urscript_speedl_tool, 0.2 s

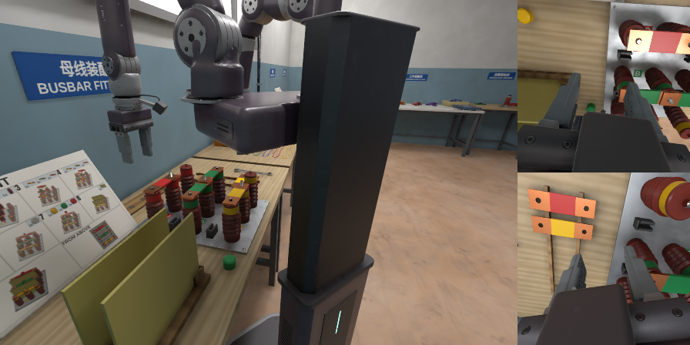R -72 296 943, 0 100 0, 8 0 -100, 50. L -327 214 624, -1 100 0, 37 0 93, 56. Base. Camera 1351, 0 39 92, 100 -1 0

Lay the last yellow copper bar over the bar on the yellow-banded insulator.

speedl(in_tool([-0.008, -0.098, 0.132, 0.00, 0.00, -1.05]), a=5) # right
rq_move(121) # right
speedl(in_tool([-0.002, -0.001, -0.001, 0.00, 0.00, 0.00]), a=5) # left
rq_move(103) # left
set_base([0.000, 0.000, 0.00])
